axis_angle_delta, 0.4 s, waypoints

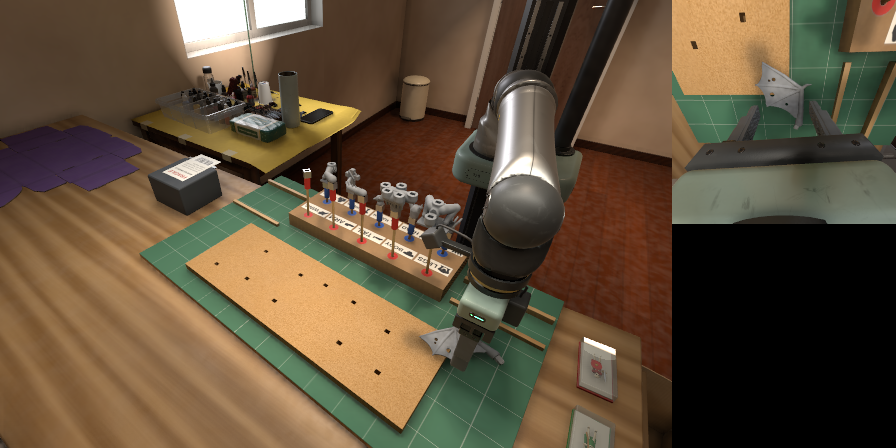R 766 132 49, 4 -1 -100, -100 1 -4, 71. Base. Camera 1122 138 491, -66 -44 -61, -56 83 0

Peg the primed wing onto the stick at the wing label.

position: 0.1 0.0 -2.0; rotation: 0.21 0.98 0.01 2.3
base: 0.0 0.0 0.0
